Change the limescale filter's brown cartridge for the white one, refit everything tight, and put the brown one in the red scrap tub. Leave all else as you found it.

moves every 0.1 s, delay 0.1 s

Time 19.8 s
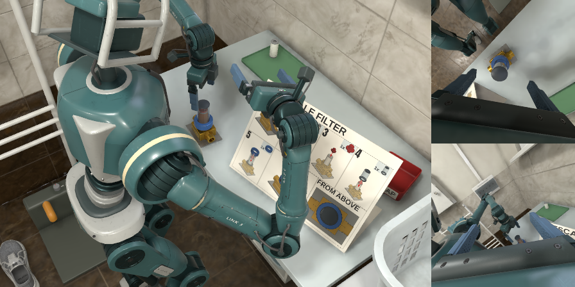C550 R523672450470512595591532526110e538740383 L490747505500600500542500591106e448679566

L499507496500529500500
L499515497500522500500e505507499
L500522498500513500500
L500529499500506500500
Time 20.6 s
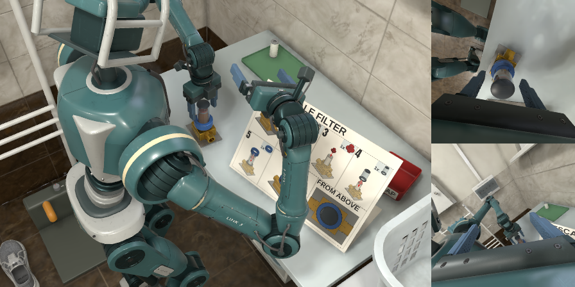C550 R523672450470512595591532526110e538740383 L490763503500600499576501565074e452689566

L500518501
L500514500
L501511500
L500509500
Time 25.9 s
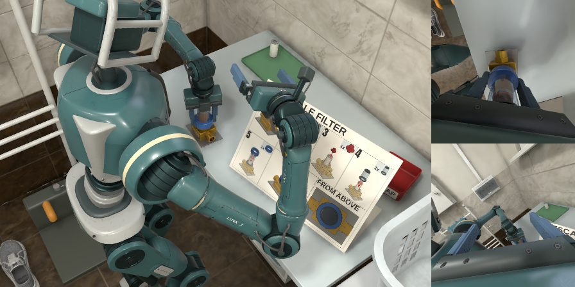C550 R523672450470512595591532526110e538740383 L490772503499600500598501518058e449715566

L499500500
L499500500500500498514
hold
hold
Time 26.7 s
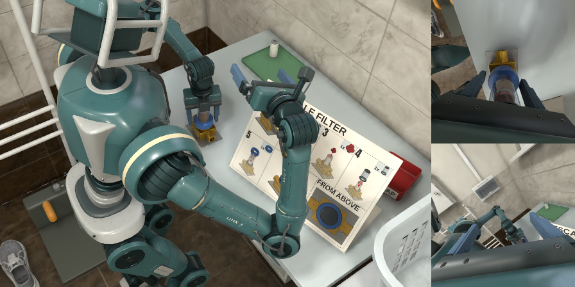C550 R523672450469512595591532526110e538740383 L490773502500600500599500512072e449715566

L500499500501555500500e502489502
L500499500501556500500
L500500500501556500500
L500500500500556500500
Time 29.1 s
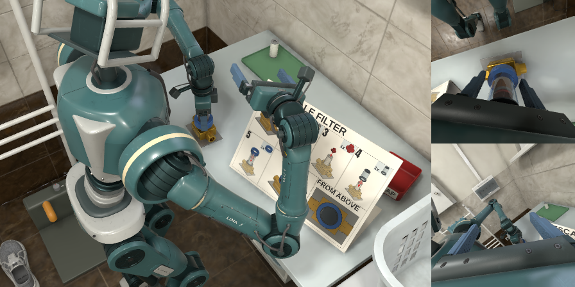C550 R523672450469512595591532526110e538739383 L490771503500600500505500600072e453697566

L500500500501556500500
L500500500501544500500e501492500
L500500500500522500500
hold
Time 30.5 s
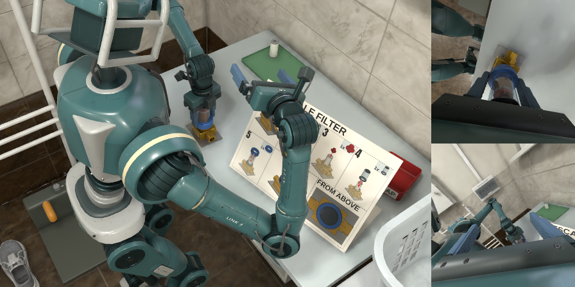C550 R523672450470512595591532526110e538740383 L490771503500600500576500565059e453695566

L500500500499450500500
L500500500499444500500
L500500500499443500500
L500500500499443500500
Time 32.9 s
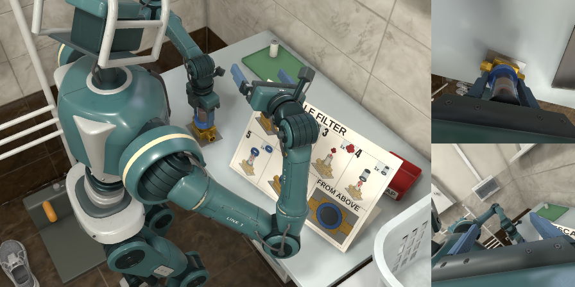C550 R523672450469512595591532526110e538740383 L490771503500600500567500426059e450710567

L499500500498444500500e497507500
L499500500498444499500
L499500500499455499500
L499501500500478499500
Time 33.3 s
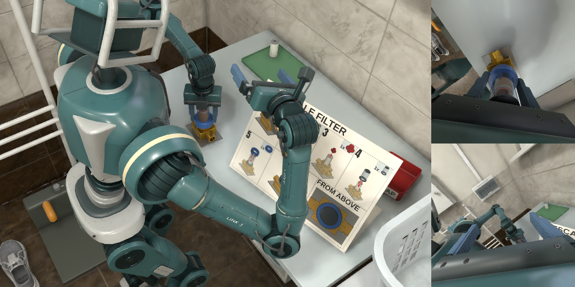C550 R523672450470512595591532526110e538740383 L490770503499600500600501499059e450713567

L499501500500494499500
hold
hold
L500500500500500500500
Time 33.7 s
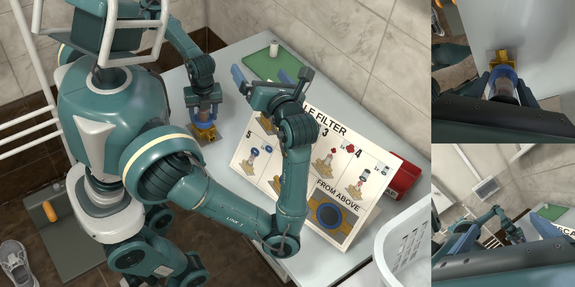C550 R523672450469512595591532526110e538740383 L490770503499600500598501519059e450714566

hold
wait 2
L500500500500501500513
hold
hold
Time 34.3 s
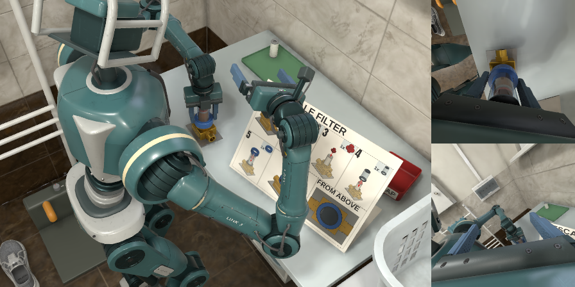C550 R523672450469512595591532526110e538740383 L490770503499600500598501519065e450714566

hold
L500500500500509499500
L499500500500530499500
L499501500501548500500
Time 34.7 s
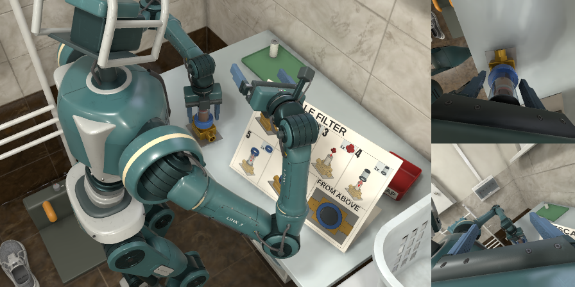C550 R523672450469512595591532526110e538740383 L490770503500600500600500508072e450714566

L499501500501554500500
L500500500500555500500e501490501
L500499500500556500500
L500500500501556500500
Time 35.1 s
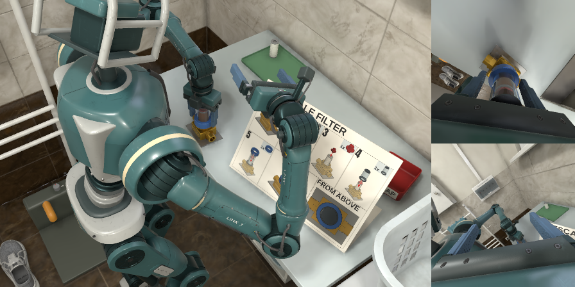C550 R523672450469512595591532526110e538740383 L490771503500600500576500435072e450711567

L500500499501557500500
L500500500501556500500
L500500500501556500500e502491500
L500500500501556500500
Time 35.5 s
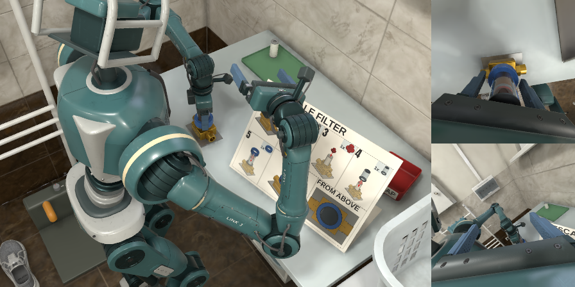C550 R523672450469512595591532526110e538740383 L489771503500600500504500400072e450708567

L500500500500556500500
L500500500501556501500
L500500500501557500500
L500500499501556500500e502491500
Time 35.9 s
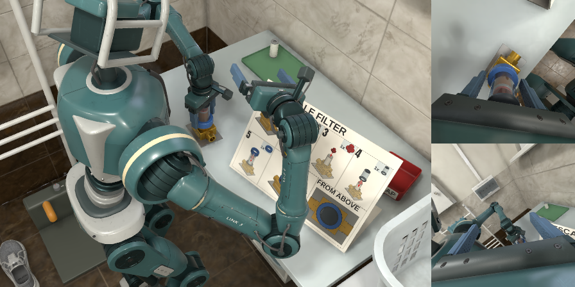C550 R523672450470512595591532526110e538740383 L489771503500600500429500430072e451705567

L500500500500556500500
L501499500501556501500
L500500500501555501500
L500500500501556500500
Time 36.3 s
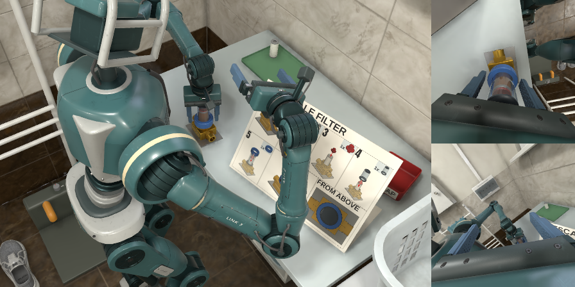C550 R523672450470512595591532526110e538740383 L490771503500600500400500503072e452702567

L500500500500557500500
L500500500500556500500e501491500
L500500500501556500500
L500500500501557500500
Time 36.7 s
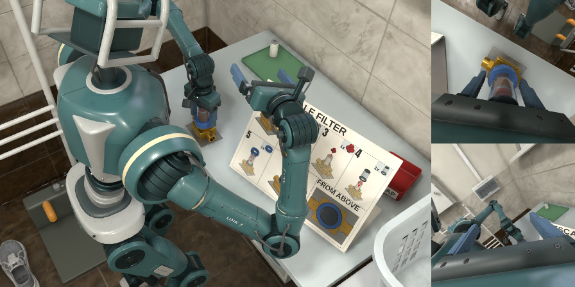C550 R523672450469512595591532526110e538740383 L490771503500600500435500576072e452700567

L500500500501556500500
L500500500501556500500
L500500500501556500500
L500500500501556500500e502494498
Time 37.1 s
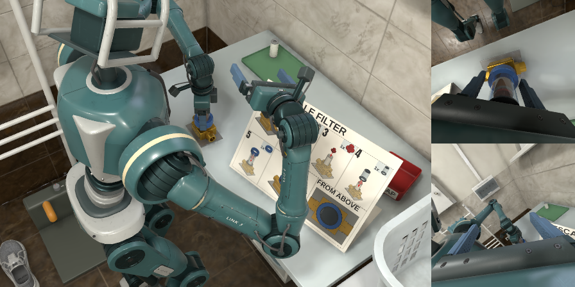C550 R523672450469512595591532526110e538740383 L490771503500600500511500599072e453698566

L500500500501556500500
L500499500501548500500
L500499500500526500500
L500500500500508500500
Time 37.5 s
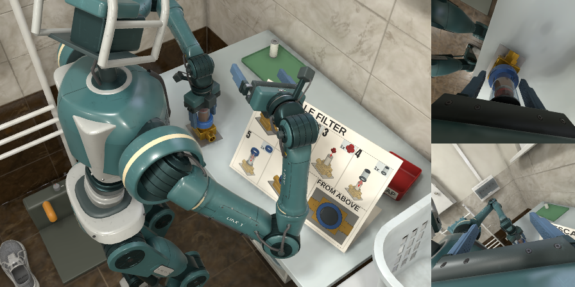C550 R523672450469512595591532526110e538740383 L490771503500600500574500567072e453696566

hold
hold
L500500500500500500477
hold
hold
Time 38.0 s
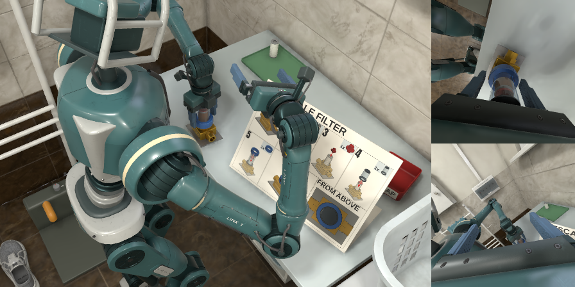C550 R523672450470512595591532526110e538740383 L490771503500600500576500565069e453696566

hold
hold
hold
L499500499500491501500
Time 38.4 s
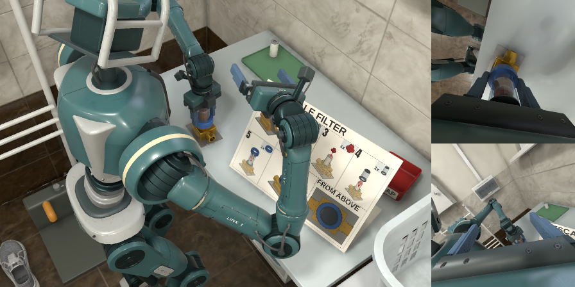C550 R523672450470512595591532526110e538740383 L490771503501600500576500565059e453696566

L499500499500470501500
L499500499499452500500e500502500
L499500499499444500500
L499500499498442500500
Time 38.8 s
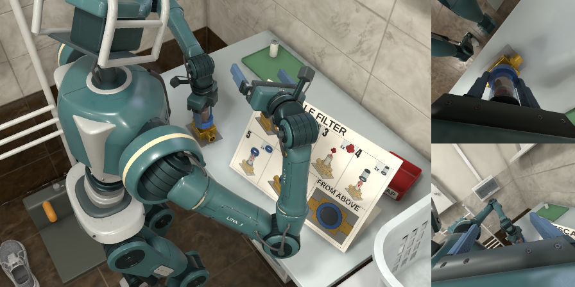C550 R523672450469512595591532526110e538740383 L490771503501600500537499593059e453697566

L499500499498443500500
L499500499498443500500
L499500499498443500500e498504502
L499500499497443499500
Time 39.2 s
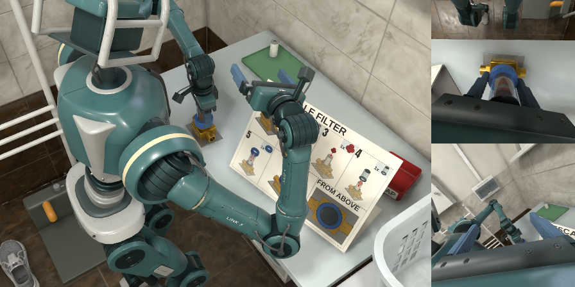C550 R523672450469512595591532526110e538740383 L490770503500600502456499590059e453699566

L499500499497443499500
L499500499497442499500
L499500500498443499500e495504503
L500500500499443498500
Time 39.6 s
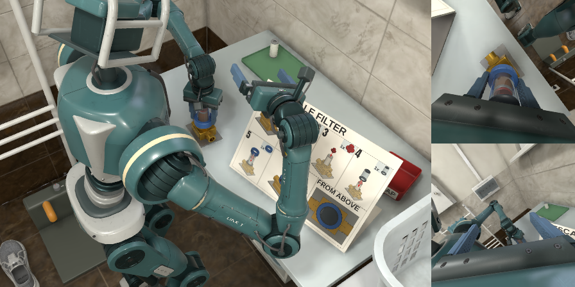C550 R523672450469512595591532526110e538740383 L490770502499600501404499528059e453701566

L500500500499443498500
L500500501499443498500
L500500501499443498500
L500500501500443499500e498504501
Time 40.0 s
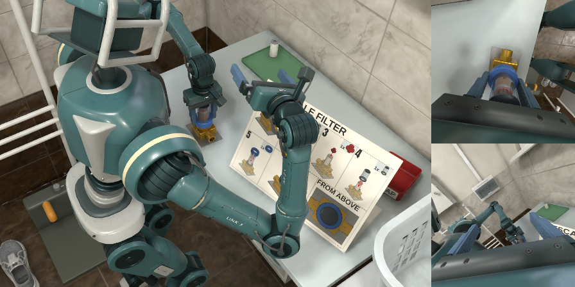C550 R523672450470512595591532526110e538740383 L490770502499600499415499447059e452704567

L499500501500443499500
L499500501500443499500
L499500501500443499500
L499500501500443500500
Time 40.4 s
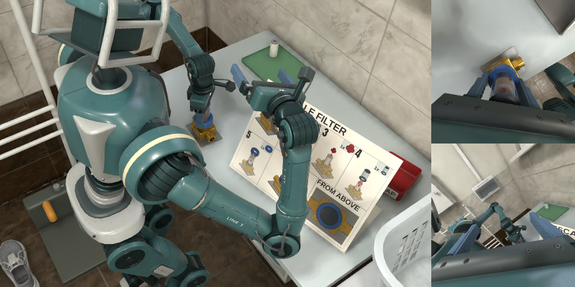C550 R523672450469512595591532526110e538740383 L490770502500600499481499402059e451706567

L499500501500442500500e500504499
L499499501500449500500
L499498500500463500500
L499498500500479501500
